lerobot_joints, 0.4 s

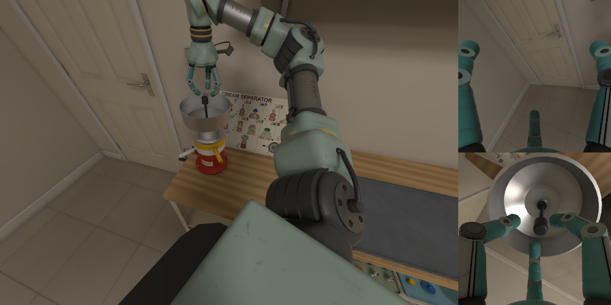R joints 127 60 -104 85 -129 136 31, 479 -445 384, 7 -5 -100, -53 85 -8, 44, tips 0 -30 147, 26 15 147, -26 15 147. L joints 65 60 -15 143 -133 79 -68, 441 186 518, 80 -60 -9, -60 -80 3, 142, tips 0 82 147, 71 -41 147, -71 -41 147. Torso joints 379. Base. Head -52 45. Camera 76 -64 616, 43 -56 -71, -79 -62 0
{"right_j1.pos": 126.5, "right_j2.pos": 60.3, "right_j3.pos": -103.7, "right_j4.pos": 85.0, "right_j5.pos": -129.0, "right_j6.pos": 136.0, "right_j7.pos": 31.1, "right_grip.pos": 31, "right_thumb_x.pos": 0.0, "right_thumb_y.pos": -29.7, "right_thumb_z.pos": 146.7, "right_index_x.pos": 26.3, "right_index_y.pos": 15.4, "right_index_z.pos": 146.7, "right_middle_x.pos": -25.9, "right_middle_y.pos": 15.0, "right_middle_z.pos": 147.0, "left_j1.pos": 64.9, "left_j2.pos": 59.6, "left_j3.pos": -14.6, "left_j4.pos": 143.4, "left_j5.pos": -132.6, "left_j6.pos": 78.8, "left_j7.pos": -68.2, "left_grip.pos": 100, "left_thumb_x.pos": 0.0, "left_thumb_y.pos": 82.0, "left_thumb_z.pos": 146.6, "left_index_x.pos": 71.1, "left_index_y.pos": -41.0, "left_index_z.pos": 146.5, "left_middle_x.pos": -71.1, "left_middle_y.pos": -41.0, "left_middle_z.pos": 146.5, "t1.pos": 379.3, "forward.pos": 0.0, "left.pos": 0.0, "turn_left.pos": 0.0, "pan.pos": -51.9, "tilt.pos": 45.1}

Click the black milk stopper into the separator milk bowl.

{"right_j1.pos": 135.4, "right_j2.pos": 71.7, "right_j3.pos": -103.5, "right_j4.pos": 97.8, "right_j5.pos": -144.4, "right_j6.pos": 132.0, "right_j7.pos": 38.6, "right_grip.pos": 31, "right_thumb_x.pos": 0.0, "right_thumb_y.pos": -29.1, "right_thumb_z.pos": 146.7, "right_index_x.pos": 26.6, "right_index_y.pos": 15.5, "right_index_z.pos": 146.9, "right_middle_x.pos": -25.7, "right_middle_y.pos": 14.9, "right_middle_z.pos": 147.0, "left_j1.pos": 64.9, "left_j2.pos": 59.5, "left_j3.pos": -14.7, "left_j4.pos": 143.3, "left_j5.pos": -132.6, "left_j6.pos": 78.8, "left_j7.pos": -68.2, "left_grip.pos": 100, "left_thumb_x.pos": 0.0, "left_thumb_y.pos": 82.0, "left_thumb_z.pos": 146.6, "left_index_x.pos": 71.1, "left_index_y.pos": -41.0, "left_index_z.pos": 146.5, "left_middle_x.pos": -71.1, "left_middle_y.pos": -41.1, "left_middle_z.pos": 146.5, "t1.pos": 379.3, "forward.pos": 0.0, "left.pos": 0.0, "turn_left.pos": 0.0, "pan.pos": -51.8, "tilt.pos": 45.1}
